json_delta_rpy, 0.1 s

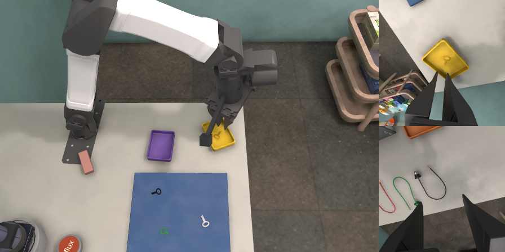R 398 -294 118, 1 -2 -100, 3 100 -2, 75. L 411 314 43, 10 15 -98, -89 46 -2, 16. Camera 392 -133 779, -7 51 -86, 100 9 -3

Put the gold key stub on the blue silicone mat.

{"left": {"position": {"x": -0.3, "y": 0.1, "z": -2.4}, "rotation": {"roll": 0.2, "pitch": -0.1, "yaw": 0.1}}}
